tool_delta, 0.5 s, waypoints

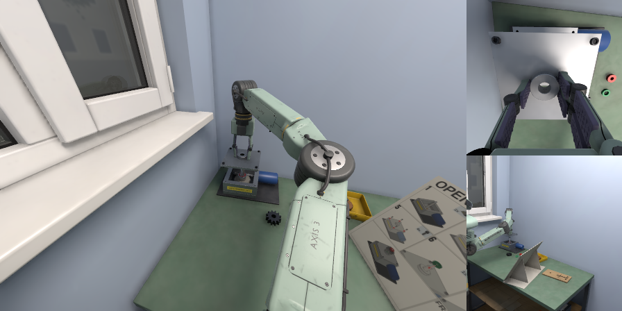R 38 339 582, 0 100 -2, 98 0 -20, 42. Base. Camera 536, 0 51 86, 100 0 0

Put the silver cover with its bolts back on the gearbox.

R519501516500502499491 B500500500
